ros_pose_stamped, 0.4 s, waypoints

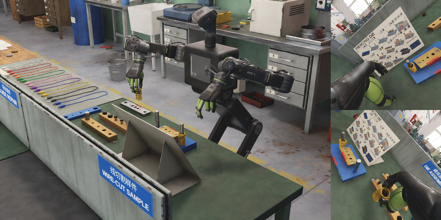R 484 -71 206, -1 0 -100, 89 46 0, 29, tips 15 24 124, 23 68 125, 6 67 125, -10 43 56, -22 42 50. L 438 389 210, 0 -1 -100, -100 0 0, 69, tips 15 -5 124, 23 -88 125, 6 -89 126, -10 -40 66, -21 -39 59. Base. Camera 1590 1516 939, -58 -71 -41, -77 64 -3
right_pose: {position: {x: 0.4842, y: -0.0714, z: 0.2056}, orientation: {x: -0.520, y: -0.854, z: 0.000, w: 0.004}}
right_gripper: {position: 0.0288}
right_thumb: {thumb_x: 0.0146, thumb_y: 0.0237, thumb_z: 0.1241}
right_index: {index_x: 0.0234, index_y: 0.0676, index_z: 0.1251}
right_middle: {middle_x: 0.0062, middle_y: 0.0674, middle_z: 0.1255}
right_ring: {ring_x: -0.0099, ring_y: 0.0432, ring_z: 0.0557}
right_little: {little_x: -0.0219, little_y: 0.0419, little_z: 0.0505}
left_pose: {position: {x: 0.4379, y: 0.3892, z: 0.2101}, orientation: {x: 0.706, y: -0.708, z: 0.003, w: 0.003}}
left_gripper: {position: 0.0685}
left_thumb: {thumb_x: 0.0150, thumb_y: -0.0051, thumb_z: 0.1241}
left_index: {index_x: 0.0233, index_y: -0.0884, index_z: 0.1253}
left_middle: {middle_x: 0.0061, middle_y: -0.0889, middle_z: 0.1256}
left_ring: {ring_x: -0.0098, ring_y: -0.0398, ring_z: 0.0662}
left_little: {little_x: -0.0213, little_y: -0.0392, little_z: 0.0592}
base: {forward: 0.0000, left: 0.0000, turn_left: 0.000}

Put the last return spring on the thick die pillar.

right_pose: {position: {x: 0.4980, y: 0.0920, z: 0.2131}, orientation: {x: -0.516, y: -0.856, z: 0.001, w: 0.001}}
right_gripper: {position: 0.0136}
right_thumb: {thumb_x: 0.0161, thumb_y: 0.0352, thumb_z: 0.1217}
right_index: {index_x: 0.0226, index_y: 0.0616, index_z: 0.1242}
right_middle: {middle_x: 0.0061, middle_y: 0.0622, middle_z: 0.1232}
right_ring: {ring_x: -0.0101, ring_y: 0.0434, ring_z: 0.0556}
right_little: {little_x: -0.0212, little_y: 0.0410, little_z: 0.0512}
left_pose: {position: {x: 0.4379, y: 0.3896, z: 0.2099}, orientation: {x: 0.706, y: -0.708, z: 0.003, w: 0.002}}
left_gripper: {position: 0.0681}
left_index: {index_x: 0.0233, index_y: -0.0882, index_z: 0.1253}
left_middle: {middle_x: 0.0061, middle_y: -0.0887, middle_z: 0.1256}
left_ring: {ring_x: -0.0098, ring_y: -0.0398, ring_z: 0.0664}
left_little: {little_x: -0.0213, little_y: -0.0394, little_z: 0.0592}
base: {forward: 0.0002, left: 0.0002, turn_left: 0.000}
